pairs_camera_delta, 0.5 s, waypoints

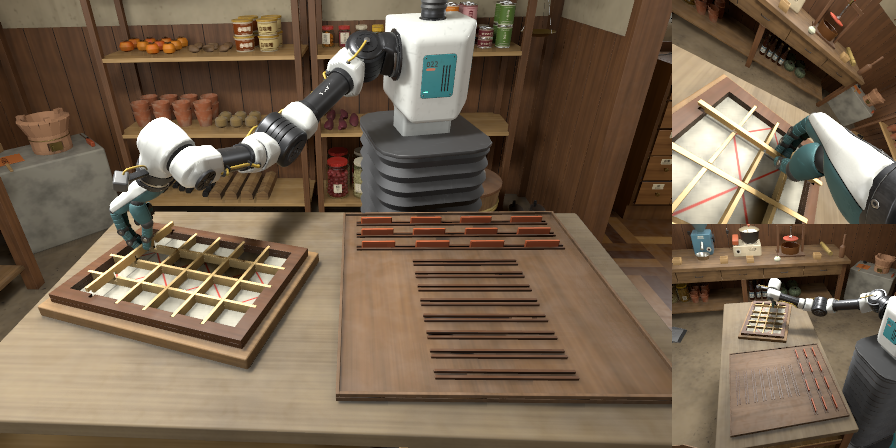R -376 37 901, 10 88 46, -95 -6 31, 1, tips 15 39 124, 21 54 124, 5 54 123, -9 38 59, -21 38 55. Base. Camera 531, -3 -87 -50

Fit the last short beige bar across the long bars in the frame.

position x=+1 y=+12 z=+6 grip=-1 thumb thumb_x=+1 thumb_y=+21 thumb_z=-9 index index_x=-1 index_y=-9 index_z=-4 middle middle_x=-1 middle_y=-8 middle_z=-4 ring ring_x=+0 ring_y=+0 ring_z=+0 little little_x=+1 little_y=+0 little_z=+0 | base forward=+0 left=-1 turn_left=+0.0
